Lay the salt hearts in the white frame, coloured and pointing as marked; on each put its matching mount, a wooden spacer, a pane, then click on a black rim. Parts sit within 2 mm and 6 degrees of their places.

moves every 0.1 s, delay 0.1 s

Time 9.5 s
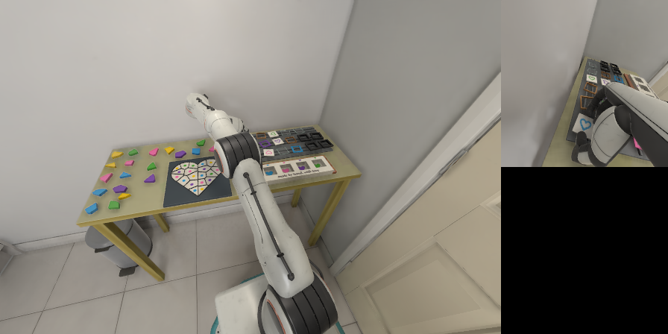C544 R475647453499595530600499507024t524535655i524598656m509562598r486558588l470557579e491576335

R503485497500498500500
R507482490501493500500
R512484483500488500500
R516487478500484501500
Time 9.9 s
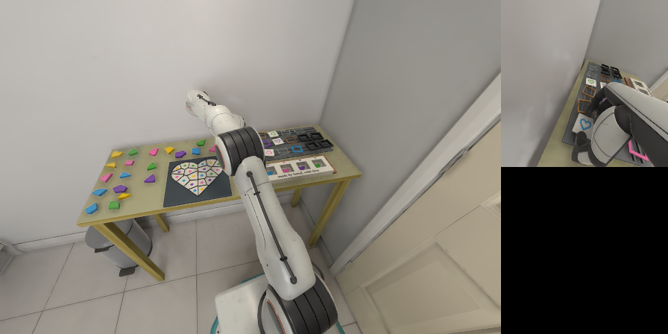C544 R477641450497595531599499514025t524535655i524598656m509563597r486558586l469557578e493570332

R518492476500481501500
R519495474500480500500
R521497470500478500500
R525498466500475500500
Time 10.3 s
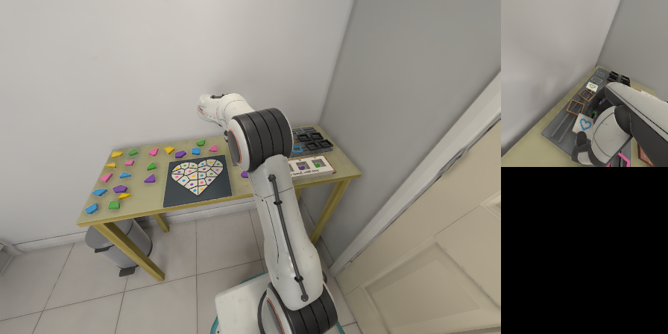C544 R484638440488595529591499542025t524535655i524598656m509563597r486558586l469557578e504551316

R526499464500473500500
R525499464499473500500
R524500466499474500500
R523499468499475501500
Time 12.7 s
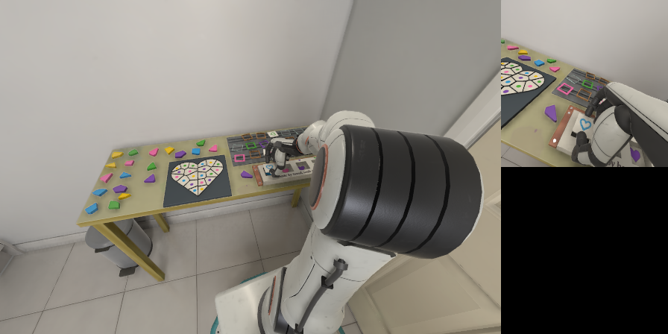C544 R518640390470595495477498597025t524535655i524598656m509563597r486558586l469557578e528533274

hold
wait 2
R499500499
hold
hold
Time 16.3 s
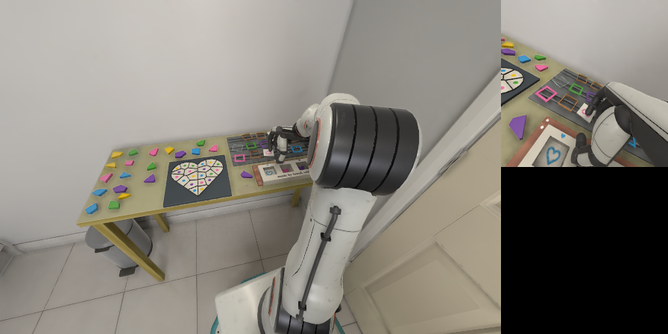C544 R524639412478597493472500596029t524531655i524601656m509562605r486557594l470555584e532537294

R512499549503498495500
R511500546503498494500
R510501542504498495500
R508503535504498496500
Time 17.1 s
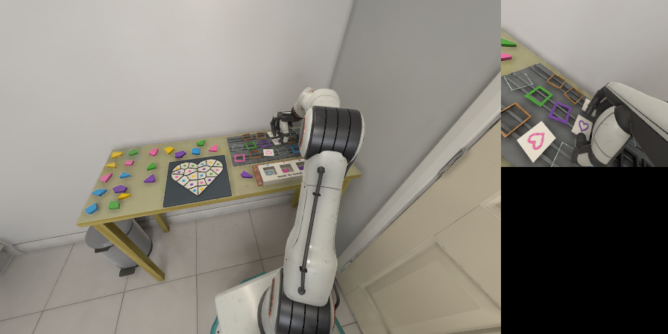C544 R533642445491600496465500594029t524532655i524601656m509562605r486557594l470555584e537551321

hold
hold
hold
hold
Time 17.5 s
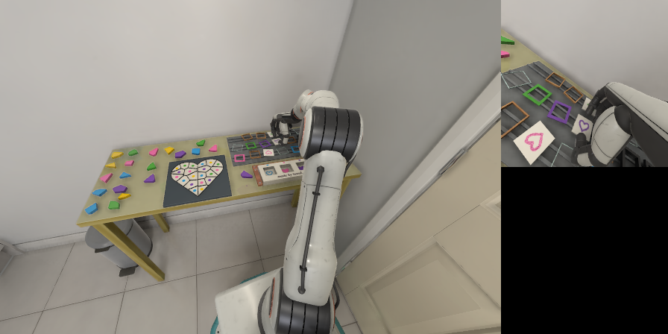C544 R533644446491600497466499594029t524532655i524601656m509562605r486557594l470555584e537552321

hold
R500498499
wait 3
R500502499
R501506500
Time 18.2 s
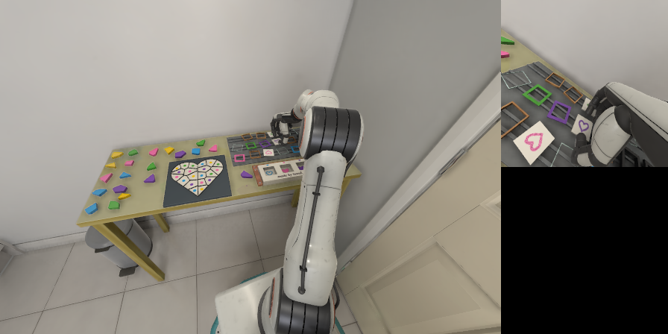C544 R533644446491600498466499594029t524532655i524601656m509562605r486557594l470555584e537551321

R501507499
R500504499
R500501499
hold
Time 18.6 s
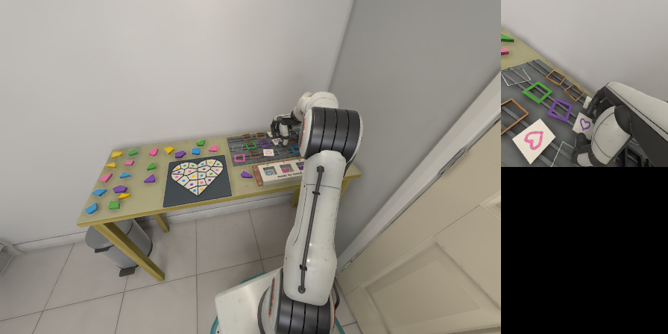C544 R533646446491600497466499594029t524532655i524601656m509562605r486557594l470555584e537552322

hold
hold
Rt500508500i500495500
hold
Ri500495500
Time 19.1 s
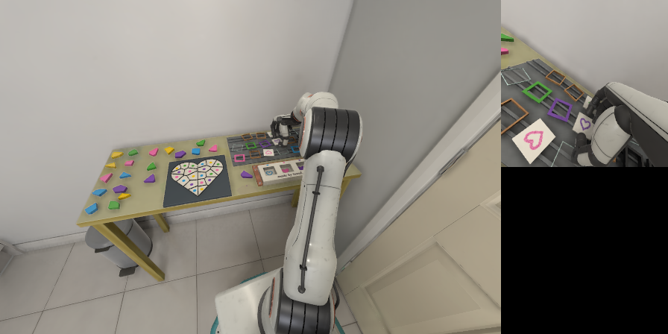C544 R533647446491600497466499594026t524534655i524599656m509562605r486557594l470555584e537552322

Rt500501499i500498499
Ri501497498m500500496r500501497l500501498
Rt500502498m500499495r500500496l501500496
Rm500500495r500500496l501500496
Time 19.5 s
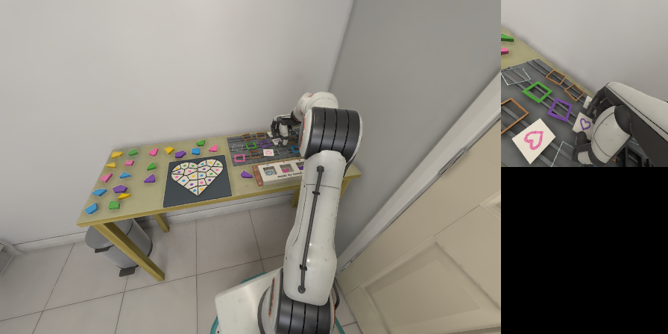C544 R533647446491600497466499594024t524535655i524598656m509562603r486557592l470556583e537552322

Rm500500496r500501496l500501497
hold
hold
R500492499m500501499r499501498l500500499
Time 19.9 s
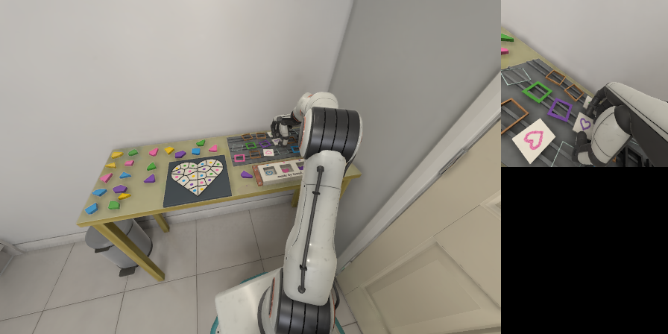C544 R533647446491600497466499594024t524535655i524598656m509562598r486558588l470557579e537552322

R501486497
R505481489500501500500
R509481479500502500500
R514486468500502500500
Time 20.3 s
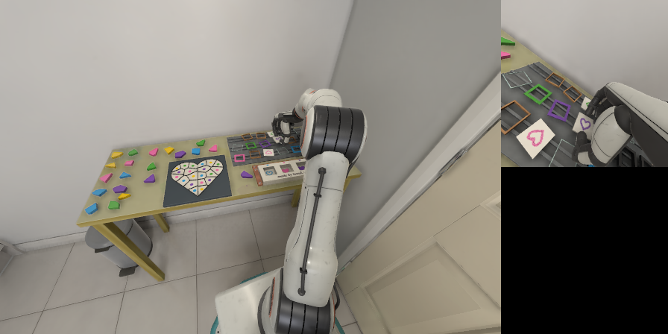C544 R535641443491600498467499594025t524535655i524598656m509562597r486558586l469557578e537550319

R518493459500503500500
R520498455500503500500
R520499454499503500500
R520499454499503500500
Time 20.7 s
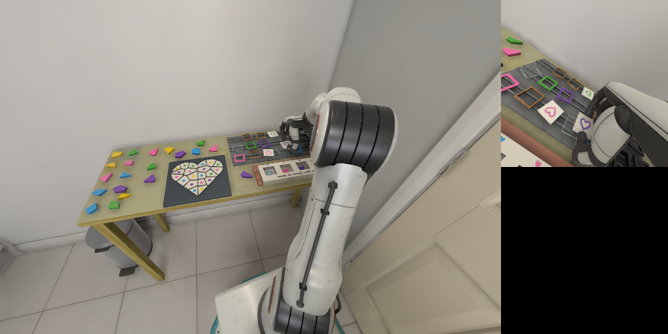C544 R543638426491600500471498596025t524535655i524598656m509563597r486558586l469557578e537542305

R521500454499503500500
R519500458498502500500
R517501462498502500500
R514501468
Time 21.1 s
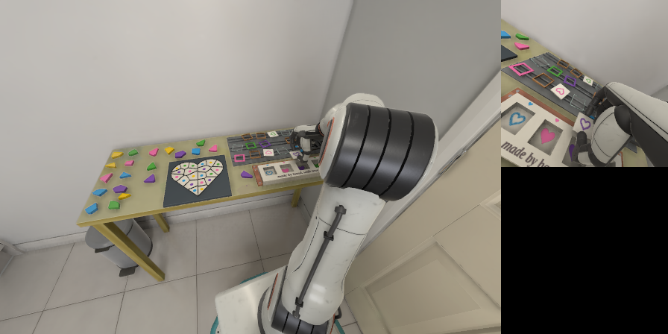C544 R551638408491600500475498597025t524535655i524598656m509563597r486558586l469557578e535536290

R511503474498501499500
R508505483498501499500
R504507491
R502504496
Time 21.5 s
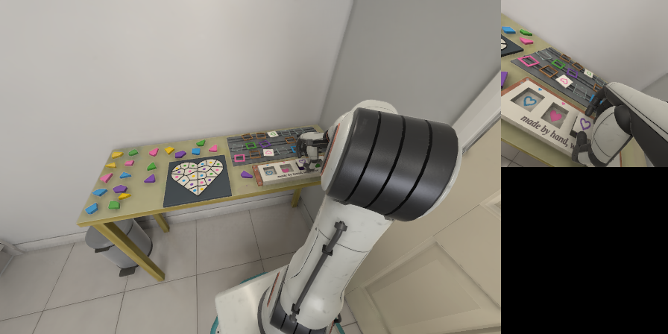C544 R556640399491600499477499597025t524535655i524598656m509563597r486558586l469557578e534534283

hold
hold
hold
R499500500
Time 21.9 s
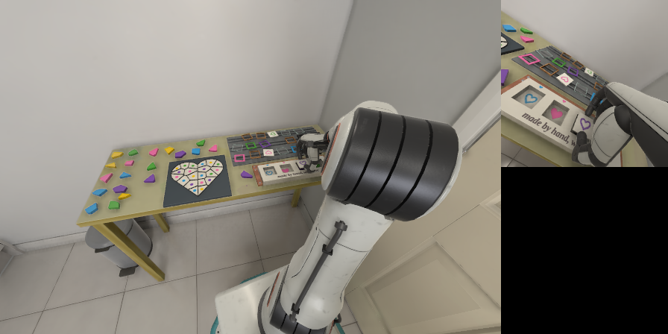C544 R556641398492600499477499597025t524535655i524598656m509563597r486558586l469557578e534534283

hold
R500503500
R500505500
R500506499
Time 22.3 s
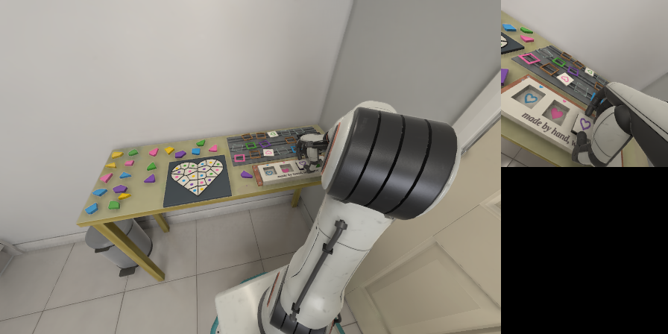C544 R556642398492600498477500597025t524535655i524598656m509563597r486558586l469557578e534535284

R500505499
hold
hold
hold
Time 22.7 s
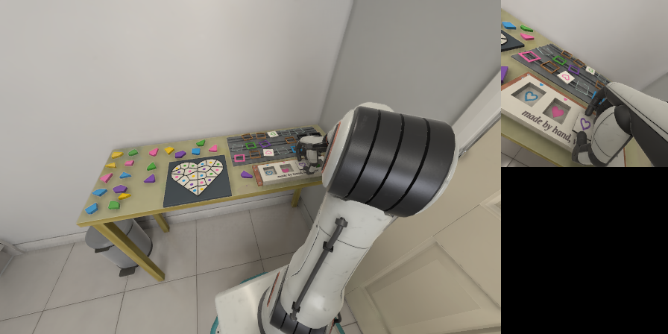C544 R556644398492600498477500597025t524535655i524598656m509563597r486558586l469557578e534535285

Rt500501500i500499500
Rt500499500i500499500
Ri500501500
Rt500498500i500502500
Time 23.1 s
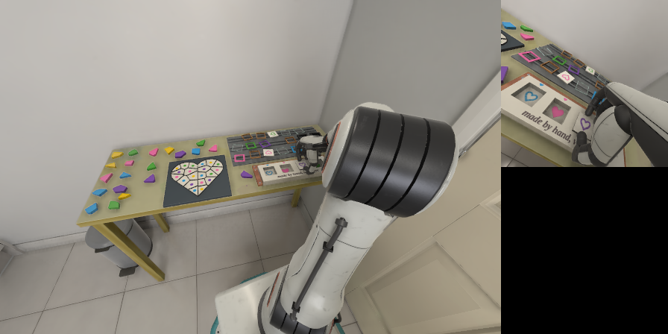C544 R556644398492600499477500597025t524534655i524598656m509563597r486558586l469557578e534535285

Rt500497500i500503500m500500502r500500502l500499502
Rt500498500m500499505r500498504l500500502
Rm500499506r500498504l500500502
Rm500500505r500500503l501500502
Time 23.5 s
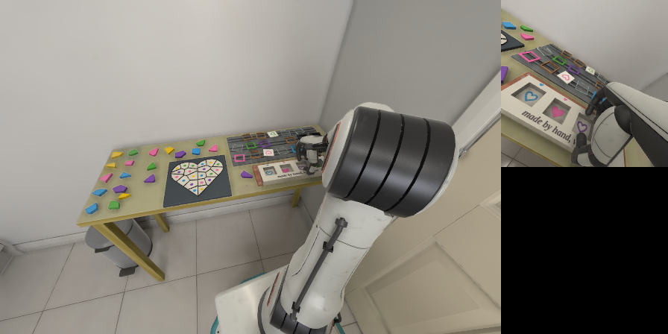C544 R556644398492600499477499597028t523532655i524601656m509562601r486557589l469557580e534535285

Rr500500503l501500502
Rm500500502r500500503l501500502
Rl500500502
hold
Rl501499501
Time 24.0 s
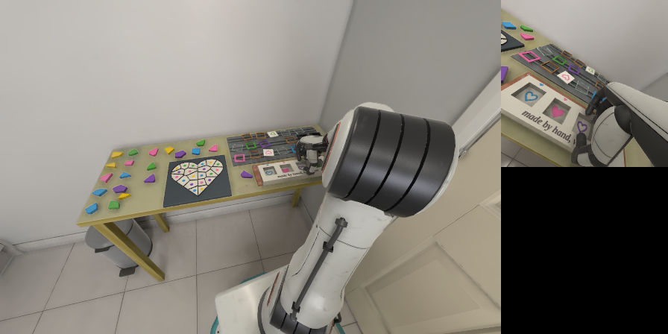C544 R556644398492600499477500597029t524532655i524601656m509562605r486557593l469556583e534535285

R499496500l501499501
R497491502
R490488506500501501500
R482490513500503502500
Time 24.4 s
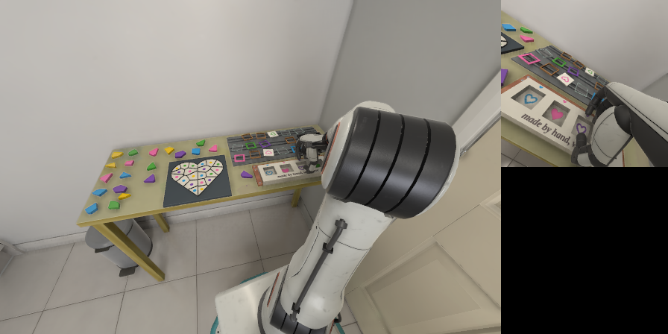C544 R555641399491600499477499597029t524532655i524601656m509562605r486557593l470556584e534535284

R473493520500504502500
R466497524500505502500
R461499527500506502500
R460499528501506503500
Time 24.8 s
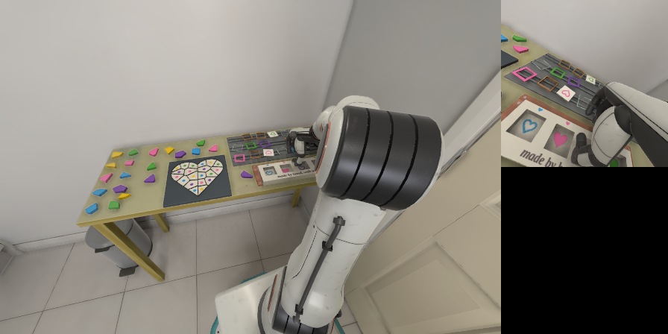C544 R542639408488599498484500599029t524532655i524601656m509562605r486557593l470556584e532535286

R462499527501506503500
R465500525501506502500
R469501522501505502500
R475504517501503502500
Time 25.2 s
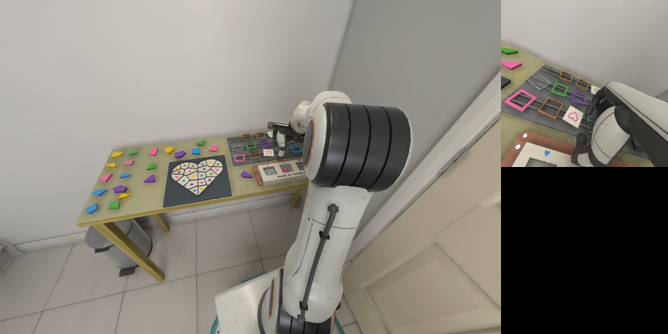C544 R526639419485599499493500600029t524532655i524601656m509562605r486557593l470556584e530536293

R483507511501502502500
R492509505
R498507501
R500504499
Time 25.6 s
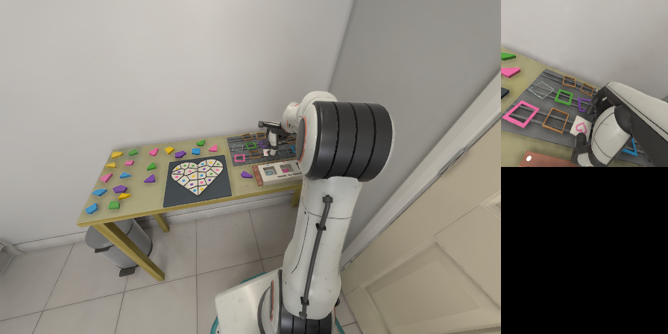C544 R520643424483599499495500600029t524532655i524601656m509562605r486557593l470556584e529538297

hold
hold
hold
R500503499
R499507499
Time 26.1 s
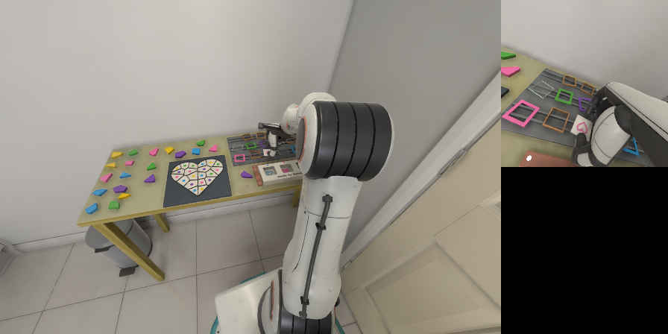C544 R520643424483598500495499600029t524532655i524601656m509562605r486557593l470556584e529538298

R499507499
R500504499
hold
R500500499
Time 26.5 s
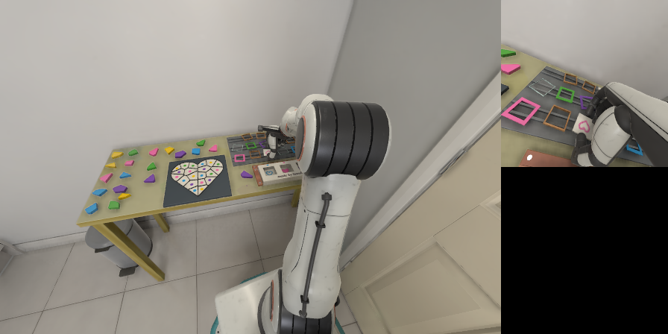C544 R519646424483598500495499600029t524532655i524601656m509562605r486557593l470556584e529538299

hold
hold
Rt501508500i500495500
hold
Ri500495500
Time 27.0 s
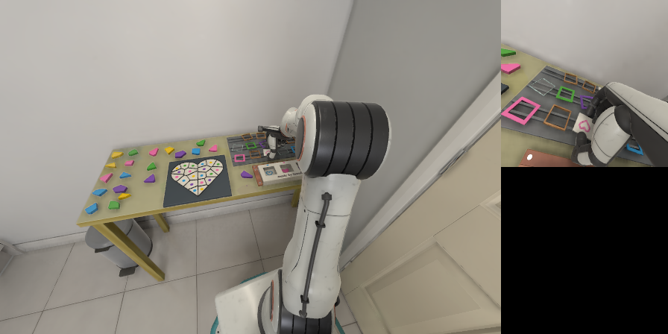C544 R519647424483598500495499600024t524535655i524599657m509562605r486557593l470556584e529538299

Rt499500499i500498499m500500499
Rt499501499i500497499m500500496r500501497l500500498
Rm500499495r500500496l501500496
Rt500503499m500500495r500500496
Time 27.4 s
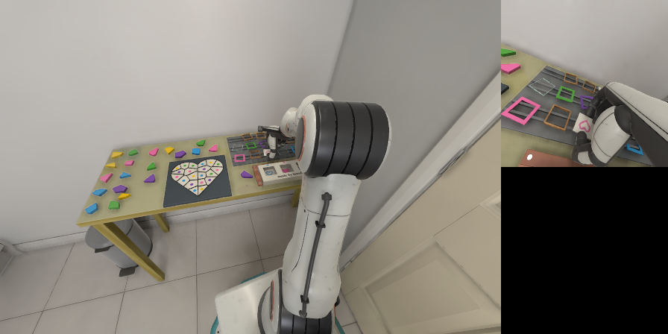C544 R519647424483598500495499600024t524535655i523599657m509562603r486557592l470556583e529538299

Rm500500496r500501496l501501497
hold
hold
R501492499500502500500
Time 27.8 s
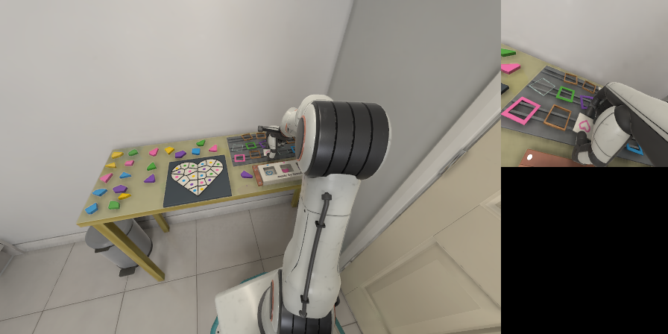C544 R519647424483598500495499600024t524535655i523599657m509561598r486558587l470557579e529538299

R501484498500504500500
R502482496500509500500
R503487494500514500500m500501499r500501499l500500499
R503491493500517500500
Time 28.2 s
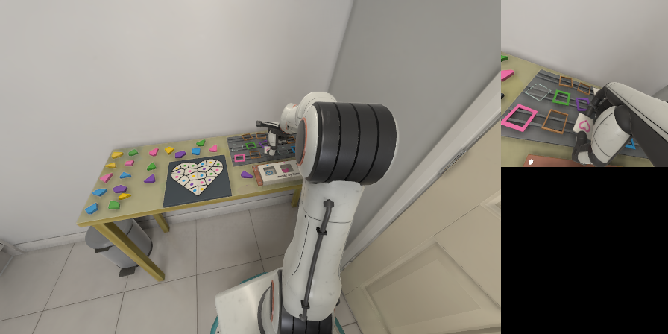C544 R520641423482598502506499600024t524535655i523599657m509561598r486558587l470557579e528537295

R503494493500517499500
R503496493500517499500
R503497493500517499500
R503498493500517499500
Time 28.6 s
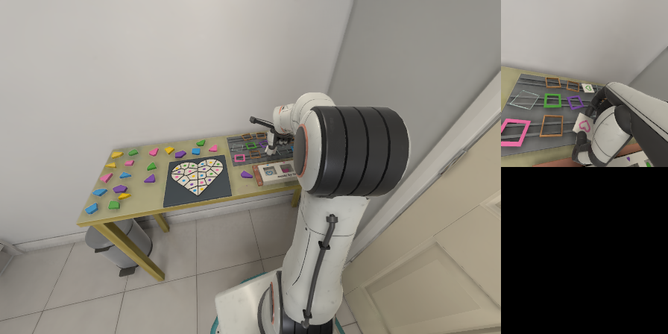C544 R522639420483598507531499595024t524535655i523599657m509562597r486559586l470557578e527535289

R503498493500518499500
R504499492499520500500
R505500491499524500500
R505500490499528499500
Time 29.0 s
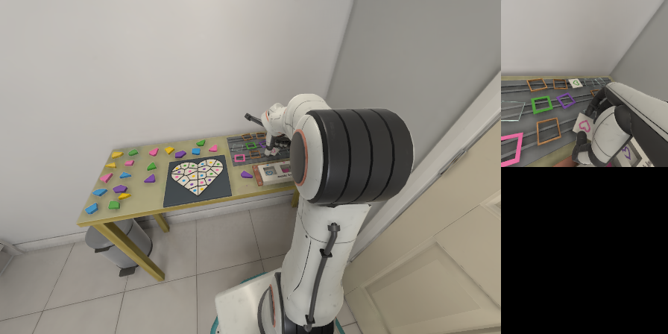C544 R524638417485598511557500582024t524535655i523599657m509562597r486559586l470557578e525535286

R505499489500529498500
R506500489499529499500
R506500490499529499500
R506501490499529499500
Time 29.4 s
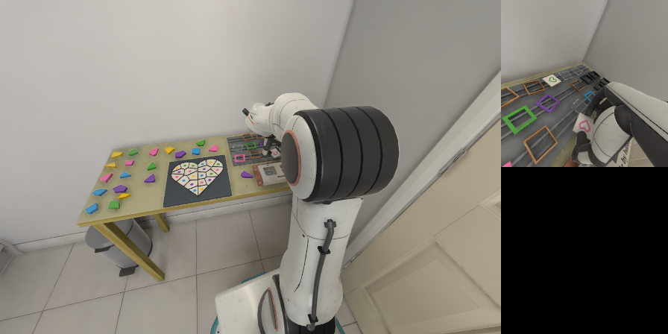C544 R527638413491598516587500550024t524535655i523599657m509562597r486559586l470557578e523535288

R505501489499528499500
R506501489499528500500i500497498
R506500489498529500500
R506501489498529500500
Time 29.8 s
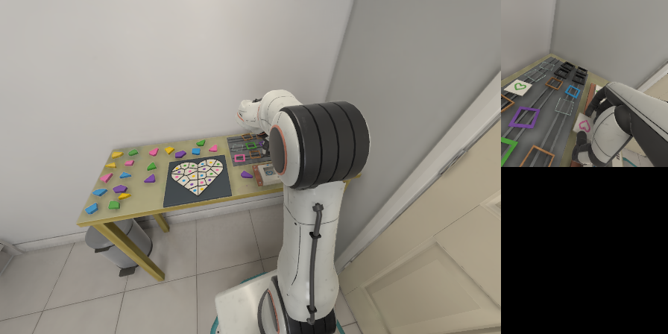C544 R530638409499598519600500509024t524535655i523599657m509562597r486559586l470557578e520537294

R505501490499529500500
R505501490499529500500
R506500489498529500500
R506501489498529500500
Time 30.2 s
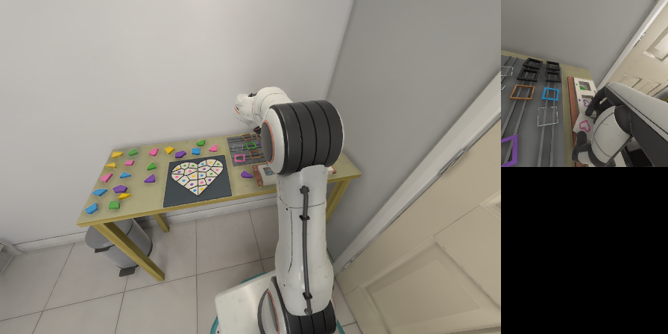C544 R532638405506598517594500466024t524535655i524599656m509562597r486559586l470557578e518541304

R506501489499529500500
R506501489499529500500
R506501489499529500500
R506501490499528501500
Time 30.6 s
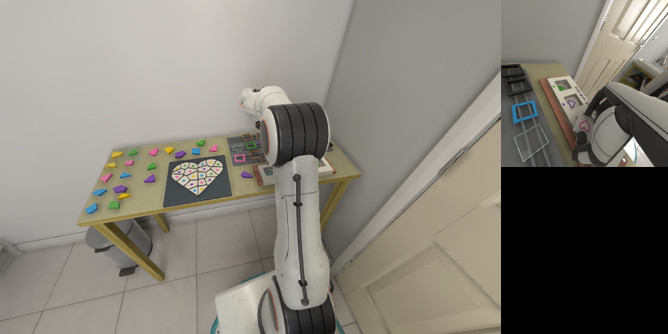C544 R535638400513598513571500429024t524535655i524599656m509562597r486559586l470557578e518546313

R506501490499528501500
R506501490499526500500
R504502492499521500500
R504502493500517501500
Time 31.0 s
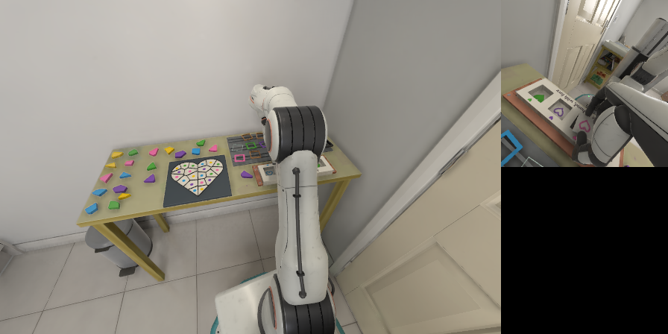C544 R538638396517598506538499407024t524535655i524599656m509562597r486559586l470557578e520551321

R503502495500511501500
R502502496500507500500
R500501498
hold
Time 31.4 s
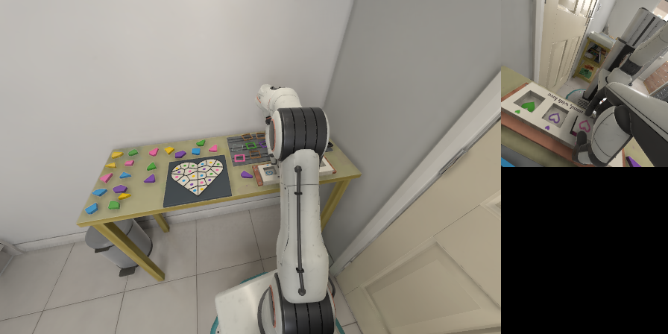C544 R539640394517598503522499403024t524535655i524599656m509562597r486559586l470557578e522552323

hold
R500504500
R501508500
R501509500
R501506500
